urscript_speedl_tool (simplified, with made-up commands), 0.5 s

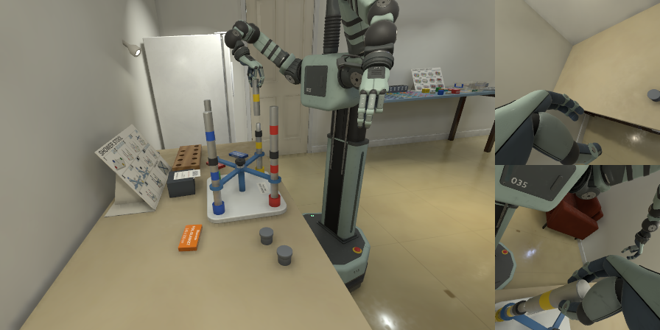R 30 88 1044, 1 100 1, 78 0 -63, 22, tips 12 22 104, 20 56 105, 5 56 105, -8 37 47. L 266 139 554, 0 100 0, 40 0 92, 45, tips 13 -10 104, 20 -69 105, 5 -68 105, -8 -33 55. Base. Camera 521, -2 40 92, 100 5 0

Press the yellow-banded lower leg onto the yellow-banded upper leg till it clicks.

right: speedl(in_tool([-0.004, 0.013, 0.029, 0.01, 0.01, -0.03]), a=5)
right: rq_move(234)
right: set_thumb([0.000, 0.000, 0.000])
right: set_index([0.000, 0.000, 0.000])
right: set_middle([0.000, 0.000, 0.000])
right: set_ring([0.000, 0.000, 0.000])
left: speedl(in_tool([0.000, 0.000, 0.000, 0.00, 0.00, 0.00]), a=5)
left: rq_move(112)
left: set_thumb([0.000, 0.000, 0.000])
left: set_index([0.000, 0.000, 0.000])
left: set_middle([0.000, 0.000, 0.000])
left: set_ring([0.000, 0.000, 0.000])
set_base([0.000, 0.000, 0.000])
